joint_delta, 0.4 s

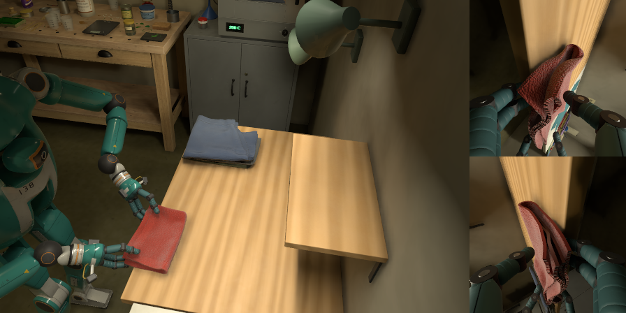R joints 12 31 -36 117 -4 -39 -135, 460 -81 829, 82 42 -40, -44 -1 -90, 38, tips 0 -27 145, 12 28 146, -12 28 146. L joints 38 51 -66 120 -10 -50 -94, 459 86 829, 78 -39 -49, 53 -1 85, 44, tips 0 30 145, 12 -31 146, -12 -31 146. Torso joints 486. Base. Camera 865 -614 1783, -13 74 -66, 98 20 3

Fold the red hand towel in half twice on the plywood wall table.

R499499499502498499500499t500499501i500497500m500498500 L499499500501499499500496t500498500i500502500m500503500
